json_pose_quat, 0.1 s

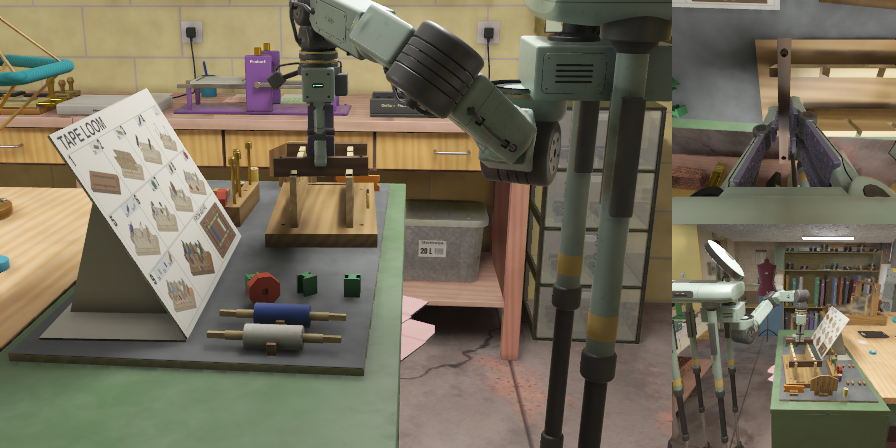R 556 -14 1020, -1 1 -100, 7 -100 -1, 12. Base. Camera 400 1306 1306, 9 -95 -29, -100 -10 0
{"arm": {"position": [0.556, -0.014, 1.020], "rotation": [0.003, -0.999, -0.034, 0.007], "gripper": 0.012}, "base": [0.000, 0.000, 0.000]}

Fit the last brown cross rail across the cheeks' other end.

{"arm": {"position": [0.555, -0.014, 1.010], "rotation": [0.003, -0.999, -0.034, 0.009], "gripper": 0.006}}
